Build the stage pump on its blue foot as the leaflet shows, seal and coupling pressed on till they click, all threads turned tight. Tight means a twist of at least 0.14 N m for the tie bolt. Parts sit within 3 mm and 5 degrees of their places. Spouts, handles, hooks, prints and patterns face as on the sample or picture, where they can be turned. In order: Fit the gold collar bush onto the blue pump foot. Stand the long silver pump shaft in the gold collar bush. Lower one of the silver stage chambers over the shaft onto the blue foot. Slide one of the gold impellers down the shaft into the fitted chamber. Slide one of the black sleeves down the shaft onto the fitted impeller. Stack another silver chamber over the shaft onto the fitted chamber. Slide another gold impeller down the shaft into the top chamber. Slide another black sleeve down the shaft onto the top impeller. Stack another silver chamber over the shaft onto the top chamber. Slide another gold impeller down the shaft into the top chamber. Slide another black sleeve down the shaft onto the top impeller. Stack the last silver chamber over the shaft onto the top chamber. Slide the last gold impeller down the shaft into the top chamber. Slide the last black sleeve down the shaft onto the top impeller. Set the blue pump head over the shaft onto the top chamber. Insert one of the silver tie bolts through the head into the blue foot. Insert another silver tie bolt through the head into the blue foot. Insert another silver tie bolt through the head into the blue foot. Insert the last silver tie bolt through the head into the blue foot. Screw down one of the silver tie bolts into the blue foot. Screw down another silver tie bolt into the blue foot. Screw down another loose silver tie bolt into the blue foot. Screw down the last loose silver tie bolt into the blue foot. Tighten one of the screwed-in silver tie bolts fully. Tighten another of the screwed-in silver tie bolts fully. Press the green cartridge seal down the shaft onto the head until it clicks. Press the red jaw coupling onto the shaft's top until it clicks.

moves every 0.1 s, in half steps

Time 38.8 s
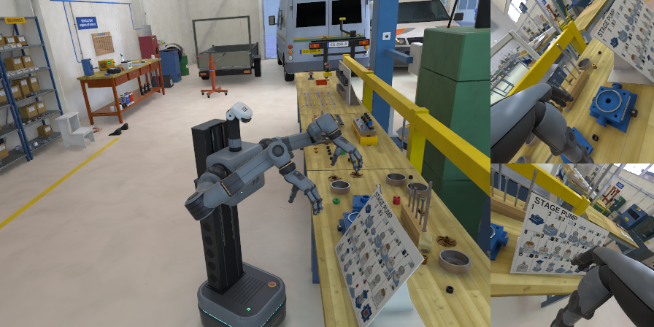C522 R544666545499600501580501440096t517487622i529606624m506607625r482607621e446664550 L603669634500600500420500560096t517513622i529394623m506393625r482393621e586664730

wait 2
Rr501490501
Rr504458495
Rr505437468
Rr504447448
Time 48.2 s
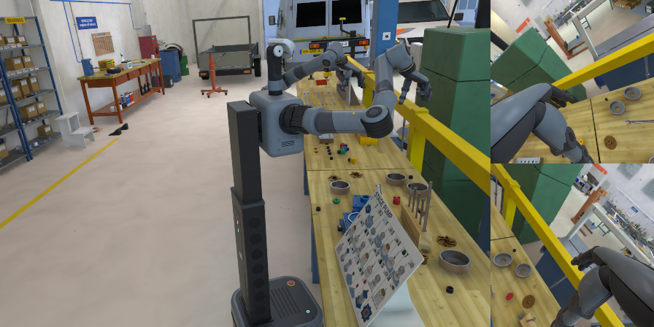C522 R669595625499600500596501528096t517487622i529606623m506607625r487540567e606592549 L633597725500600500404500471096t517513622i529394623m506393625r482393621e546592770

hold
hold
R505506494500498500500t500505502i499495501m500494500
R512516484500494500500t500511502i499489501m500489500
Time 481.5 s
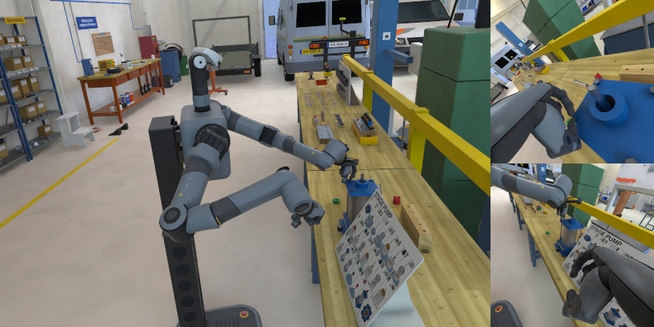C522 R537663509476591535583500556010t517528607i526565608m506544575r487540567e442639479 L601677613505600506443508419004t517468608i525440609m506456575r487460567e518633652

L501500503500506500500t500501500i499505500
L501500503500506500500t501501499i500502499r500500499
L500500500500514500500t501499498i500501498m500500498r500500498
L502500501500546500500t501495498i500504498m500500497
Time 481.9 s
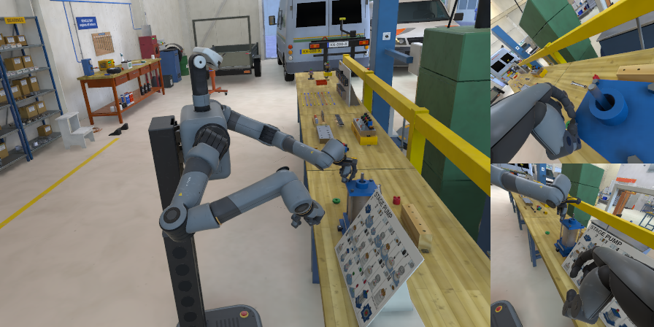C522 R537663509476591535583500556010t517528607i526565608m506544575r487540567e442638479 L602677613505600506437508423003t518469607i525442608m506456575r487460566e518633655

L503500502500578500500r500500498
L503500502500594500500m500500498r500500498e476492604
L502500504499600502500
L502502504499600502500t500499499i500501499m500500501r500500501
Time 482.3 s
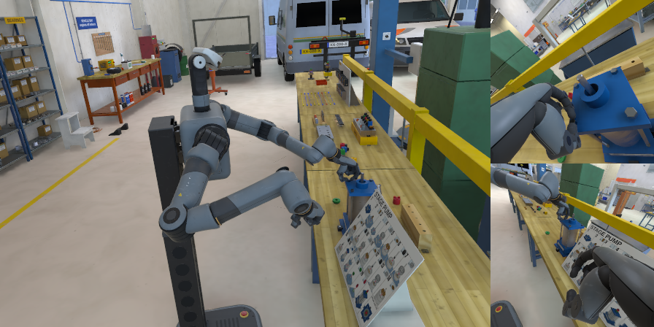C522 R536663509477591535583500556010t517528607i526565608m506544575r487540567e442639479 L602677613507600503403508476001t518467607i525444609m506456572r487460564e514631674

L503502502498592499500t500501500i500499500m500500501e479472569
L502500501498560499500t500502500i500498500
L499498502498518499500t499503500i500497500
L497500501497464501500t500505500i501493500m500500501
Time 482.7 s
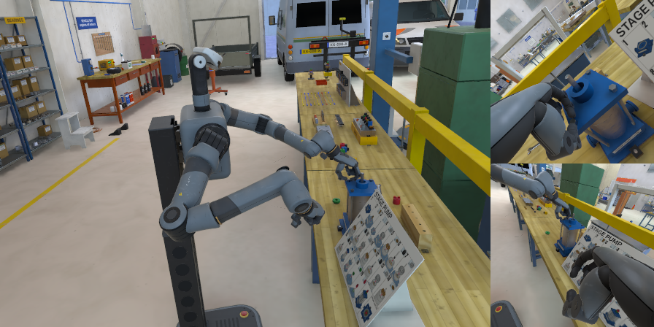C522 R537663509476591535583500556010t517528607i526565608m506544575r487540567e442638479 L603677613508600499402508519004t518469607i525442608m506456573r487460565e511628683

L497500501499418502500t500503500r500500501
L497498498500396500500t500501501m500500502e527526418
L496498495501394498500t500498501i500503501r500500501
L499500497503394499500t500496501r500500501
